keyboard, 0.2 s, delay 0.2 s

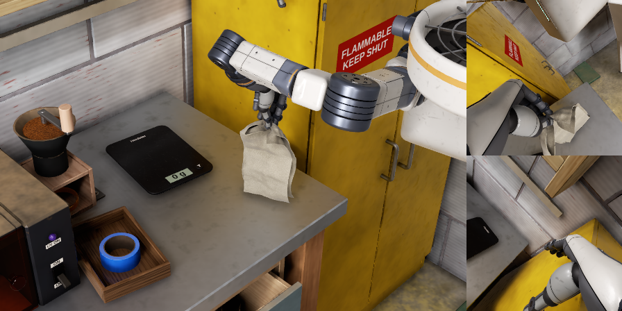R 61 724 1568, 0 100 0, -83 0 56, 96, tips 15 -12 123, 21 106 124, 4 106 125, -13 107 122, -28 104 102. L 81 864 1288, -1 100 3, -71 1 -71, 0, tips 16 -41 124, 21 -53 126, 4 -49 126, -12 -47 122, -27 -49 109. Camera 1081, 0 59 80, 100 -1 0

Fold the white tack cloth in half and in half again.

-
